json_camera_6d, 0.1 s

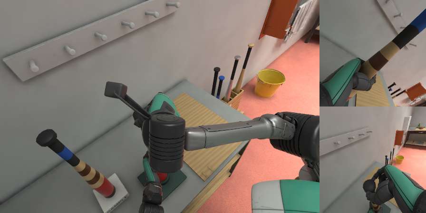R -43 22 452, -49 27 83, 51 -68 53, 21, tips 14 22 124, 15 72 125, 7 44 64, -10 41 57, -22 41 52. L 17 171 677, 64 -55 54, 77 42 -48, 0, tips 19 -52 118, 22 -61 122, 5 -41 108, -12 -88 122, -39 -108 100. Base. Camera 839, -11 -66 -75
{"right": {"position": [-0.043, 0.022, 0.452], "rotation": [-0.709, -0.677, -0.196, 0.508, -0.683, 0.525], "gripper": 0.021, "thumb": [0.014, 0.022, 0.124], "index": [0.015, 0.072, 0.125], "middle": [0.007, 0.044, 0.064], "ring": [-0.010, 0.041, 0.057], "little": [-0.022, 0.041, 0.052]}, "left": {"position": [0.017, 0.171, 0.677], "rotation": [-0.033, -0.719, -0.695, 0.770, 0.425, -0.477], "gripper": 0.000, "thumb": [0.019, -0.052, 0.118], "index": [0.022, -0.061, 0.122], "middle": [0.005, -0.041, 0.108], "ring": [-0.012, -0.088, 0.122], "little": [-0.039, -0.108, 0.100]}, "base": [0.000, 0.000, 0.000]}

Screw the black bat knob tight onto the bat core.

{"right": {"position": [-0.043, 0.022, 0.455], "rotation": [-0.710, -0.678, -0.190, 0.513, -0.683, 0.520], "gripper": 0.006, "thumb": [0.017, 0.044, 0.118], "index": [0.017, 0.053, 0.120], "middle": [0.007, 0.045, 0.063], "ring": [-0.010, 0.042, 0.057], "little": [-0.022, 0.041, 0.051]}, "left": {"position": [0.018, 0.172, 0.678], "rotation": [-0.045, -0.716, -0.697, 0.776, 0.415, -0.476], "gripper": 0.000, "thumb": [0.019, -0.071, 0.108], "index": [0.021, -0.048, 0.117], "middle": [0.005, -0.037, 0.105], "ring": [-0.012, -0.087, 0.122], "little": [-0.039, -0.108, 0.100]}, "base": [0.000, 0.000, 0.000]}
